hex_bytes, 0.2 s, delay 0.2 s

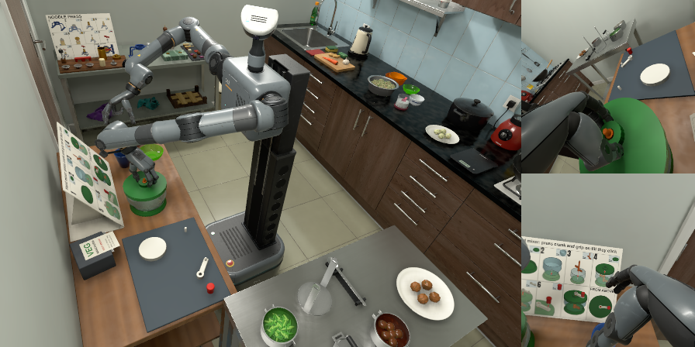R -513 837 1207, 9 87 -48, -98 -1 -20, 90, tips 17 -7 124, 28 100 125, 6 100 125, -13 40 66. L -364 957 975, 2 100 0, -93 1 36, 37, tips 21 -21 123, 26 -75 125, 6 -74 124, -14 -43 56. Base. Camera 1892, 8 66 75, 99 -12 0

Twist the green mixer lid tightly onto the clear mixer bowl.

8008008008008008000EC8008008008008008008008008008008008007F380A80C7F9823C74C44800800800800800800800800800800800800800800803
